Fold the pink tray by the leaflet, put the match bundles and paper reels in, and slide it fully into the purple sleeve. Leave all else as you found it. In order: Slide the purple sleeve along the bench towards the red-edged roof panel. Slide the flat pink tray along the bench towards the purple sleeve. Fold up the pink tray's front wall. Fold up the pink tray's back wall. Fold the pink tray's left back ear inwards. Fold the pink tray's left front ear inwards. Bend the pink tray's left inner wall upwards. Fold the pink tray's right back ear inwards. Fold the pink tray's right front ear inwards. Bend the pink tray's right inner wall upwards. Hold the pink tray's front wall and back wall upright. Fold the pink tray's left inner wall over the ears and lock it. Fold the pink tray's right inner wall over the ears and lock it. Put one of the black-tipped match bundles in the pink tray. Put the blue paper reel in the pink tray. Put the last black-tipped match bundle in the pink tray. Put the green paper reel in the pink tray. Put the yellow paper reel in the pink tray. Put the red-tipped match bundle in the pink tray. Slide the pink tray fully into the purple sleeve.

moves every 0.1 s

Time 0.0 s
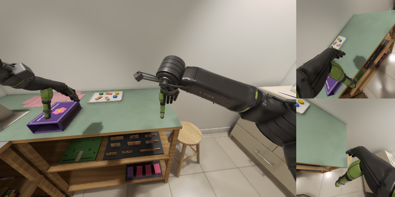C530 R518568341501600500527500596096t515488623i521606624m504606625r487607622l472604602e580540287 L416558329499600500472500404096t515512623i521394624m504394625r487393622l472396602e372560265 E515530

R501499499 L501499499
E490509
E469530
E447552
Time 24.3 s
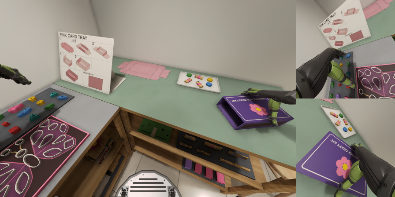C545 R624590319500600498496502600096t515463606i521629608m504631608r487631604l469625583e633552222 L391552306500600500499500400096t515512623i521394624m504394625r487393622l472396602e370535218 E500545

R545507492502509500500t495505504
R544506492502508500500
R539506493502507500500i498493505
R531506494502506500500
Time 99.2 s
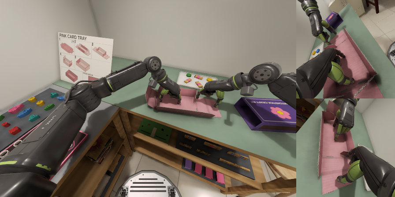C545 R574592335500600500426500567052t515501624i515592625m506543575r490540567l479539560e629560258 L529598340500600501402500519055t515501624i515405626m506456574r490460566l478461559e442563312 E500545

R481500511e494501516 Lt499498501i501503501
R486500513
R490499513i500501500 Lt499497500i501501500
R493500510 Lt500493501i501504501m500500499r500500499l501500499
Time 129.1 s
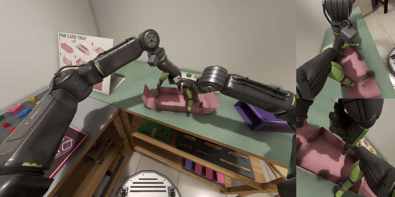C545 R549593338499600498513502599096t515464607i521627608m504629609r487626608l472617592e615558283 L524573339498600499400498504063t515507624i515402626m506456574r490459566l479461559e438549312 E500545

L486485499
L495494499500499500500
L499500500i500495499
hold
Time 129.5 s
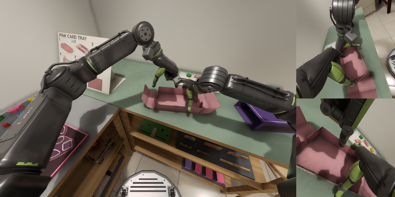C545 R549593338499600498513502599096t515464607i521627608m504629609r487626608l472617592e615558282 L520570339498600499400498501064t515508624i515403626m506456574r490459566l479461559e435547311 E500545

hold
hold
L500500500
hold
L500500500
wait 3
Li502499500m500500504
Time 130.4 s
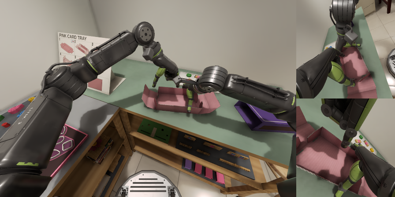C545 R549593338499600498513502599096t515464607i521627608m504629609r487626608l472617592e615558282 L521570339498600499400498501066t515508624i515398625m506456574r490459566l479461559e435547311 E500545

Lt501502500i504498500m499498521
Lt501503500i507497500m498478542
Lt500503499i507498499m500445544
Lm501447528
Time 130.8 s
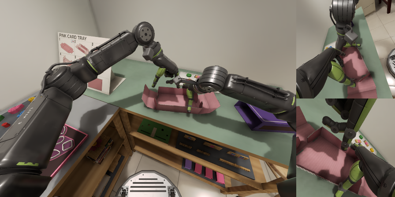C545 R549593338499600498513502599096t515464607i521627608m504629609r487626608l472617592e615558282 L521570339498600499400498501080t515511623i522396625m504435617r490459566l479461559e435547311 E500545

Lm502460508
Lt500501500m501482500
hold
Lm500497500
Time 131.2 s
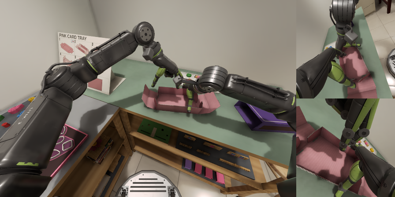C545 R549593338499600498513502599096t515464607i521627608m504629609r487626608l472617592e615558282 L521570339498600499400498501096t515513623i523399626m506394625r490459566l479461559e435547311 E500545

hold
L496500501t500498501i500498500m500502501
L490500503500501499500t500493502i500501500m500505501r500500499l500500499
L486499504500502498500t500495501i500501500m500505500r500501500l500500501
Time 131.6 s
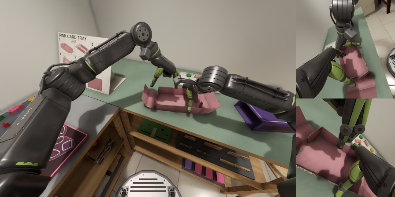C545 R549593338499600498513502599096t515464607i521627608m504629609r487626608l472617592e615558282 L518570340499600499400499502096t515509624i523399626m506397626r490459565l479461559e434548311 E500545

L484499504500503498500t500492502i500503501m500504500l501500500
L484500504500503499500t500498500i500503499l500500501
L484500504500502499500t500495501i500503500m500502500l500500499
L484499504500502499500t500488502i500505501m500506500r500499498l500500498
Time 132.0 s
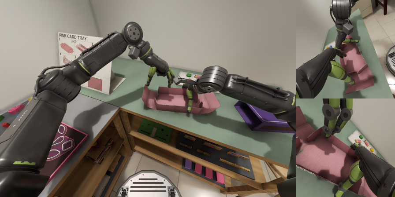C545 R549593338499600498513502599096t515464607i521627608m504629609r487626608l472617592e615558282 L512570342500600499400500505088t515504625i523403626m506400626r490460566l479461559e429550311 E500545

L484499504500503499500t500500499i501502500m500504500r500500501l501500500
L484500504500503499500t500502498i500503499m500504499r500500501l500500501
L485500504499502499500t500504498i500500499m500503500
L485500504499502499500t500498499i500502499m500505500
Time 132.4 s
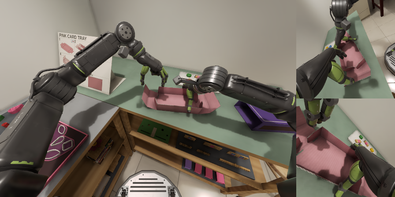C545 R549593338499600498513502599096t515464607i521627608m504629609r487626608l472617592e615558282 L505570344502600498400502510081t515501624i523405625m506406625r490460566l478461560e425551310 E500545

L486501504500502499500t500495500i500504500
L487502503500503499500t500491501i500505501m500504500r500500499l501500499
L488503503500503499500t500496500i500504500m500503500r500499500l501500500
L489506503500502499500t500494500i500503500m500503500r500500499
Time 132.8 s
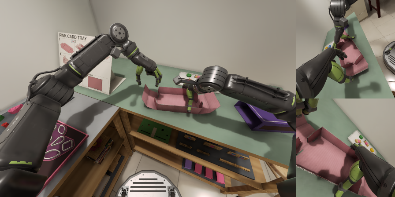C545 R549593338499600498513502599096t515464607i521627608m504629609r487626608l472617592e615558282 L500571345504600498401504513069t515494625i523410626m506410625r490460566l479461559e422553309 E500545

L490511503500501499500t501486500i500507500m500507500r500500498l500500498
L491519502t500498500i500501500m500502500r499500500l500501500e491510497
L494530501t500503500i500501500r500500501l500500501e490514496
L498538500e492518496
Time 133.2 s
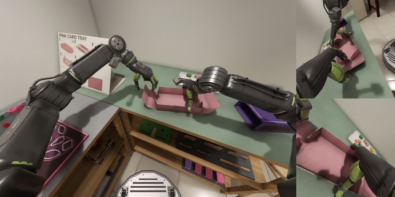C545 R549593338499600498513502599096t515464607i521627608m504629609r487626608l472617592e615558282 L496582346505600498401505514062t515491625i523414626m506414625r490460566l479461559e418558308 E500545

Rt501505503 L500540500
L504533500
L510521498
Ri500501500 L515509497
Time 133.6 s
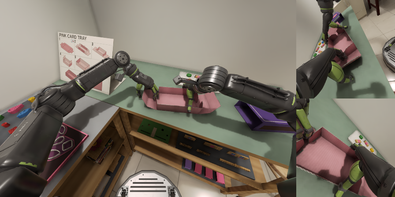C545 R549593338499600498513502599096t514464606i521627608m504629609r487626609l472618592e615558282 L499594346505600498401505514064t515493625i523414626m506413625r490460566l479461560e418565307 E500545

Rt501505504i500499501 L517502497500500501500
L516498498500500502500
L516494498
L516490497500500497500
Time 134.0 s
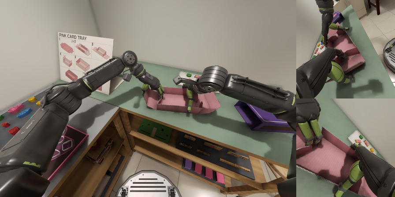C545 R549593338499600498513502599096t515464607i521627609m504629609r487626609l472618592e615558282 L506593345503600498401504514064t515493625i523414626m506413625r490460566l479461560e424564309 E500545

Rt500504502 L518484497499500489500
L518482497498500485500
L515482498498500486500
L514484498499500490500
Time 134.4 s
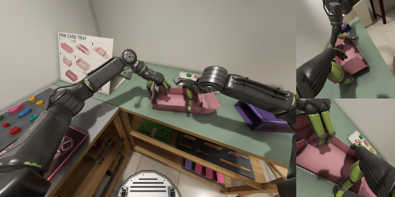C545 R549593338499600498513502599096t514463606i521627609m504629609r487626609l472618592e615558282 L514586344522597495404523514065t515494625i523414626m506413625r490460566l479461560e425567308 E500545

Rt501505504 L515488497500500495500
L516492497
Ri499500500 L514495498
L509497498t500497500
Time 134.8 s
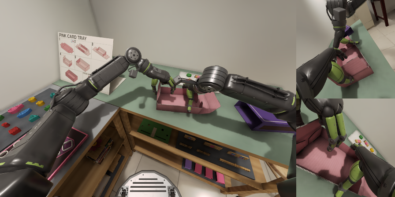C545 R549593338499600498513502599096t515464607i521627609m504629609r487626609l472618592e615558282 L521583343525597495404525514067t515496625i523414626m506413625r490460566l479461560e429567309 E500545

Lt500496500
Lt500495500
Ri501500500 Lt500493500
hold
Lt500492500
Ri500499500 L500494500e500491502
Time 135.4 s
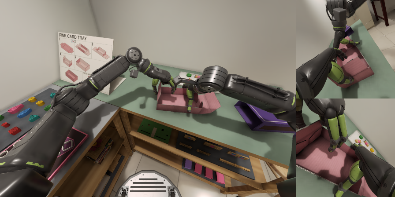C545 R549593338499600498513502599096t514464607i521628608m504629609r487626609l472618591e615558282 L521583343525597496404525514067t515496624i523414626m506413625r490460566l479461560e430566310 E500545

L500482500500500502500t501491500e503484503
L498475499501500505500e506479504
L495476499501500508500t501495499e506476503
L490480501501500509500
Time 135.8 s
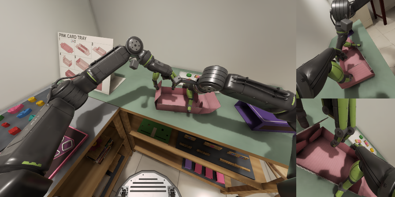C545 R549593338499600498513503599096t515464607i521627608m504629609r487626609l471618591e615558282 L520575343518598496403518514059t515488624i523414626m506413625r490460566l479461560e431558311 E500545

L485483502501500509500t500504500
L485488501501500507500t499505501
L491494501t499505501
L497499500500500501500
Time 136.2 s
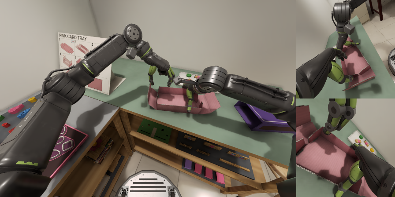C545 R549594338499600498513502599096t515464607i521627608m504629609r487626609l471618591e615558282 L514570344508600498401509514063t515492624i523414626m506413625r490460566l479461560e431552311 E500545

Rt500504503 Lt500501500
hold
Ri500499501 L493499499500498501500t500498500m500501500
L477499498500492503500t501491500i500504500m500505500r500500498l500500498
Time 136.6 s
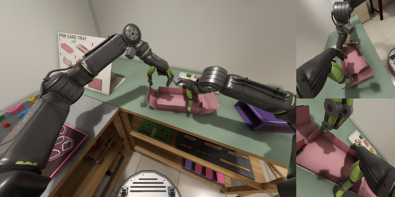C545 R549594338499600498513503599096t515464607i521627608m504629609r487626609l471619591e615558282 L512570343507600498401507512063t515492625i523414626m506414625r490460566l479461560e430552311 E500545

L464499497500488504500t500496500r499500500l500501500
L461499496500487504500t500497500i500504500m500504500
L461500496500487504500t499497500i500504500m500505500r500500501l500500501e465496488
L462500496500486505500t500498500i500501500m500501500e466494486
